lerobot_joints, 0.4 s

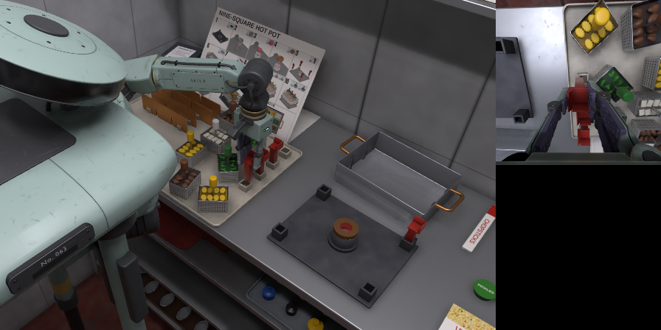R joints -60 104 70 123 -112 -99 -65, 597 -26 116, 0 0 -100, 3 100 0, 29. Torso joints 618. Base. Camera -165 -602 945, 59 45 -66, 64 -77 4
{"j1.pos": -60.2, "j2.pos": 103.6, "j3.pos": 69.9, "j4.pos": 122.8, "j5.pos": -112.4, "j6.pos": -98.9, "j7.pos": -64.9, "grip.pos": 24, "t1.pos": 618.4, "forward.pos": 0.0, "left.pos": 0.0, "turn_left.pos": 0.0}

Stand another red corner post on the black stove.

{"j1.pos": -44.5, "j2.pos": 106.8, "j3.pos": 68.2, "j4.pos": 121.3, "j5.pos": -115.7, "j6.pos": -99.1, "j7.pos": -58.2, "grip.pos": 17, "t1.pos": 617.4, "forward.pos": -0.1, "left.pos": -0.1, "turn_left.pos": 0.0}
